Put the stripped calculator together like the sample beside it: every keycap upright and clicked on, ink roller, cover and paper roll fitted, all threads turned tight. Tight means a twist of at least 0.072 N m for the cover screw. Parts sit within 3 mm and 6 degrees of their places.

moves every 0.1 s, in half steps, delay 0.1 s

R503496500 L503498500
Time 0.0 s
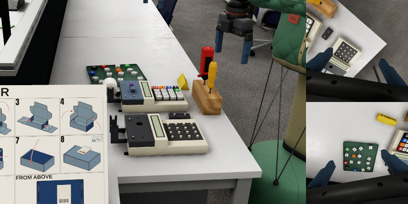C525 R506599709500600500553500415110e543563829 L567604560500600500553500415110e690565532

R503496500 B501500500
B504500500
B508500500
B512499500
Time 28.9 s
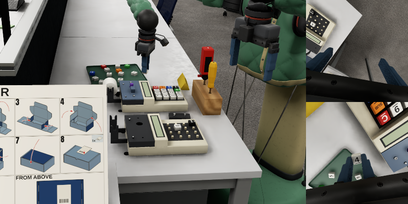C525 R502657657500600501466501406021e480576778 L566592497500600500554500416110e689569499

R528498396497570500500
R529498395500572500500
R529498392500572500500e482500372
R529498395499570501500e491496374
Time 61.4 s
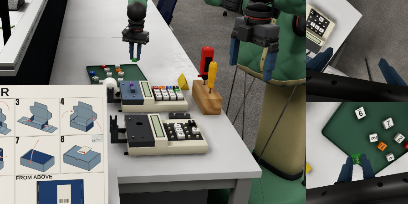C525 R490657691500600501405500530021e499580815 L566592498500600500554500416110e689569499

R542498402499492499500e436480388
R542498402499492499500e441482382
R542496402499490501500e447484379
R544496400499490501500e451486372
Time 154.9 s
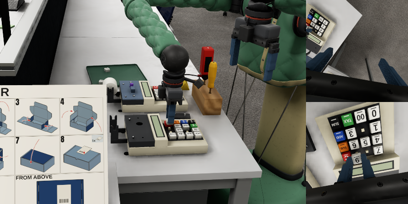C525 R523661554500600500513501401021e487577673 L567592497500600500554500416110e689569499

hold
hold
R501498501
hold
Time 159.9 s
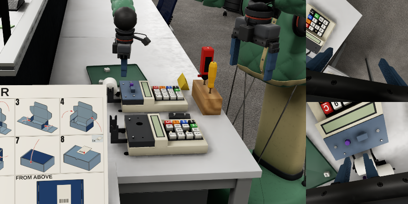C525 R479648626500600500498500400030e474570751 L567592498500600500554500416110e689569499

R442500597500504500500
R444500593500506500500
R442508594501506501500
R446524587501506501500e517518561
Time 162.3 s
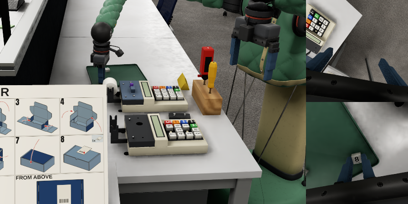C525 R454674666500600500489500401021e482583785 L567592498500600500554500416110e689569499

R501470501500504500500
R503442500500512500500
R507416490500530500500
R514400477500546500500e495462482
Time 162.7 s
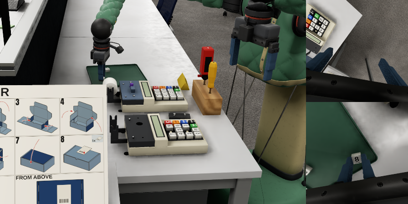C525 R454669666500600500485500401021e482581786 L566592498500600500554500416110e689569499

R526406459501554499500e488460461
R537422441501556499500e482464441
R547444423500558500500e478472425
R552468414500558500500e476478413
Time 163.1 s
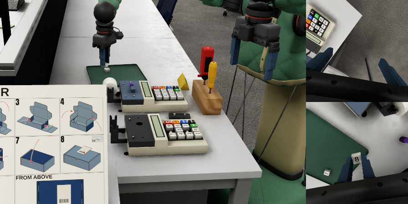C525 R459650657500600500449500414021e481573780 L567592498500600500554500416110e689569499

R558484409500558500500
R559492407500558500500
R559496407500558500500
R555496409499558501500e484492396
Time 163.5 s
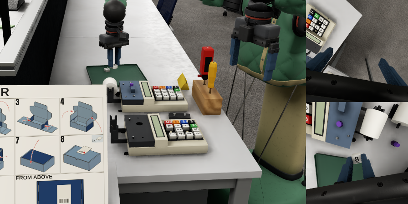C525 R471646638500600501418500443021e476568762 L567592497500600500554500416110e689569499

R556498407497558500500e490486390
R556498407497558500500
R559496407500558500500
R558496409500558500500
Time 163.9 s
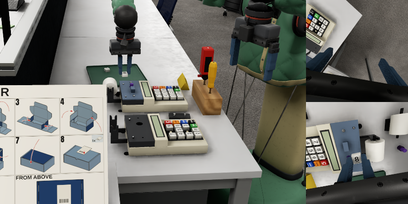C525 R482646617500600500402500482021e474565741 L567592498500600500554500416110e689569499

R556498407499558501500
R557498410499556501500e510496392
R557496410497556500500e515494389
R557496410497556500500e519496391
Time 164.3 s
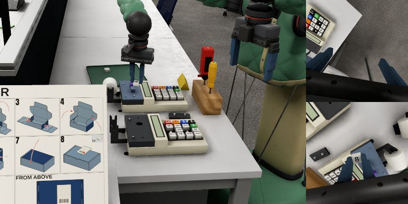C525 R493646599500600501402500520021e475563719 L567592497500600500554500416110e689569499

R555496411500556500500e525498388
R557496410500558500500
R557498410499558501500
R555500411499556501500
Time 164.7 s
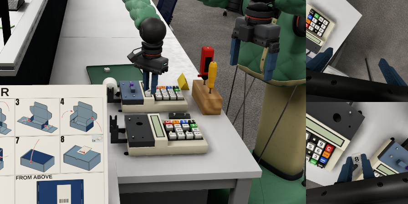C525 R507645576500600501422500563021e480560697 L567592497500600500554500416110e689569499

R557506410497556500500
R557518410497558500500
R548542424500556500500
R539558440500552500500
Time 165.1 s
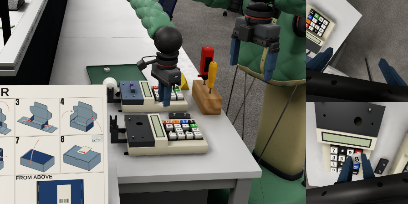C525 R518648556500600500455500589021e488561676 L567592498500600500554500416110e689569499

R522558466499540501500e526538442
R510546487497528500500e514528469
R501524501497514500500
R501504504500504500500
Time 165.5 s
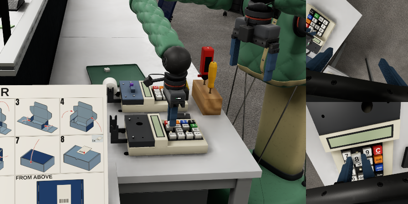C525 R524660547500600500485500599021e493566665 L567592497500600500554500416110e689569499

hold
R501498501
R500500503
R500506503
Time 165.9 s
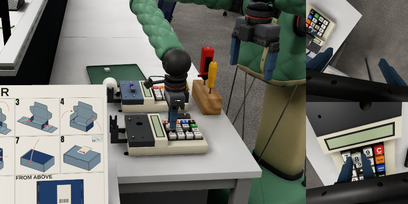C525 R524661547500600500486500599021e493567664 L567592498500600500554500416110e689569499

R500512503
R500514503
R500510503
R500504503
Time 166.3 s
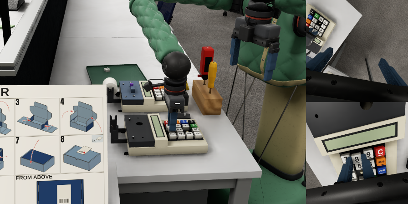C525 R524664547500600501486499599021e493568664 L567592498500600500554500416110e689569499

R500502503
hold
hold
hold
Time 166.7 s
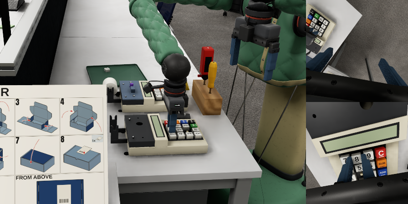C525 R524665548500600500486500599021e493569664 L567592498500600500554500416110e689569499

hold
R501498501500500500510
R501498501500500500507
hold
R500498503
R500494503
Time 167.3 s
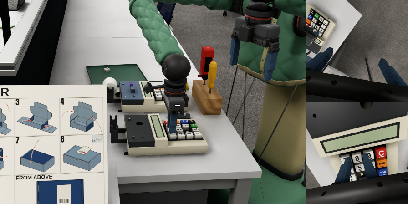C525 R524665547500600501486500599028e493569664 L567592498500600500554500416110e689569499

R500488503
R500486503499500501485
hold
hold
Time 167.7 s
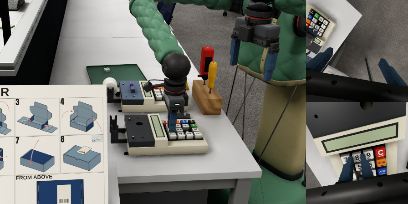C525 R524664547500600500486500599013e493568664 L567592497500600500554500416110e689569499

R501496501
R501502501
R501510501
R500514503
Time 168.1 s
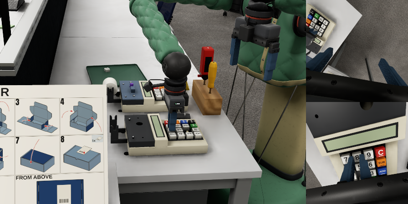C525 R524664547500600500486500599013e493568664 L567592498500600500554500416110e689569499

R500512503
R500514503
hold
hold
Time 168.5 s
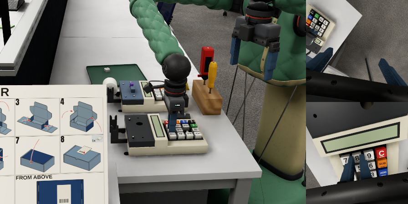C525 R524665547500600500486500599013e493569664 L567592498500600500554500416110e689569499

R500502503
R499486504
R495464514
R491444530500498500517
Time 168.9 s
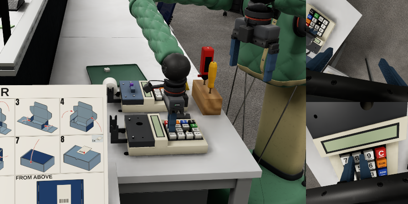C525 R523664547500600500486500599013e493569664 L566593497500600500554500416110e689569499

R478442560500496500500
R465456588500494500500
R456474603500494500500
R454488605500494500500
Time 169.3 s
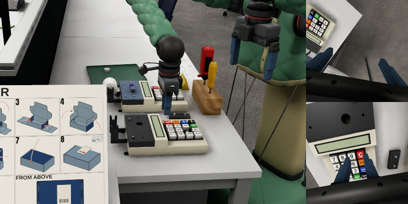C525 R518654562500600500483500599030e487562677 L567592498500600500554500416110e689569499

R454496605501494499500e468498588
R455498604501496499500e472496590
R456498605501496499500
R457496608500494500500
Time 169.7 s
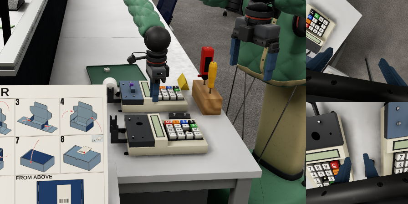C525 R508653584500600500479500598030e480559699 L567592497500600500554500416110e689569499

R455498607500494500500
R454498608500494500500
R455498607501494499500e490506596
R455498607503494500500e494504595
